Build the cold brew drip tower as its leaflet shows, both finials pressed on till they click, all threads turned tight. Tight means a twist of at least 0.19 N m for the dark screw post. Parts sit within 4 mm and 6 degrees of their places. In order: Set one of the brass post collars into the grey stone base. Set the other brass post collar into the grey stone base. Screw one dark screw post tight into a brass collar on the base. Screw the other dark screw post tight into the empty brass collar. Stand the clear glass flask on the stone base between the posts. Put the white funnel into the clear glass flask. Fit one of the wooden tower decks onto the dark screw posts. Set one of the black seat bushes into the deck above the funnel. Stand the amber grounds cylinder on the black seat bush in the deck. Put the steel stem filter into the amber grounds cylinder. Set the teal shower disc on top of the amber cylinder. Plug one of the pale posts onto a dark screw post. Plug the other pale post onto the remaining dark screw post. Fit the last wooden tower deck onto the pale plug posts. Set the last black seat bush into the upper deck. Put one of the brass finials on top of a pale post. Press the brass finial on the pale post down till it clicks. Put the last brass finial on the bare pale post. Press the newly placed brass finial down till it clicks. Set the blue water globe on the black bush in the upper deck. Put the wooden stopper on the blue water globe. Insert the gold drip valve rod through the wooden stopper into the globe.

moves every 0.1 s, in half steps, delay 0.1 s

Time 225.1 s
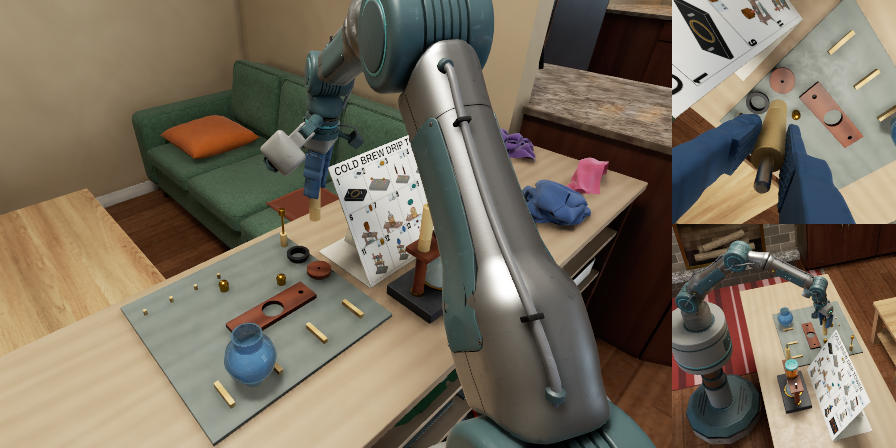C534 R489618453486599504471500404023e521520363

R624458509
R626460507
R626460507
R624460507499502498500
R626462509
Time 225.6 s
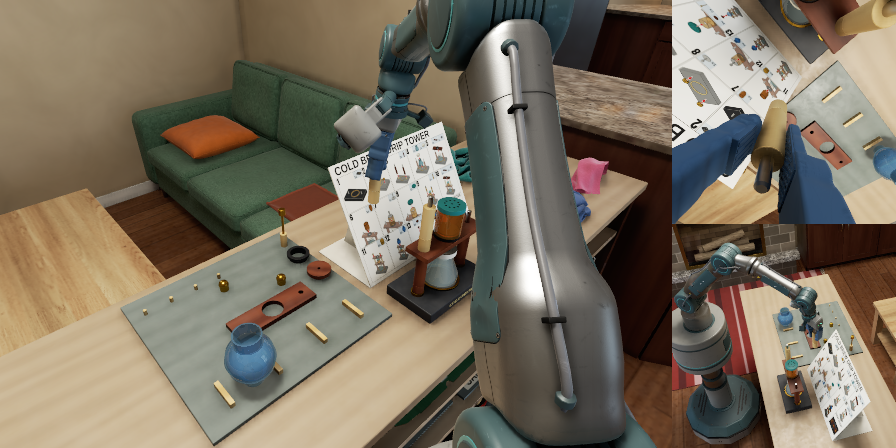C534 R521608455485599504470499405023e537515361

R626464509
R626466509
R624468507
R615486506
R600510504500502500500
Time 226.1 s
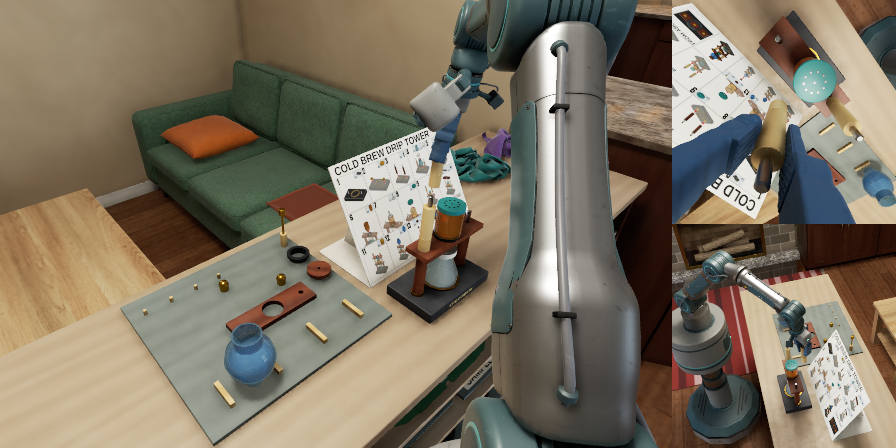C534 R554600457485599504469499405023e550517361

R570540503
R540558502
R516556497
R503540497
R499518496
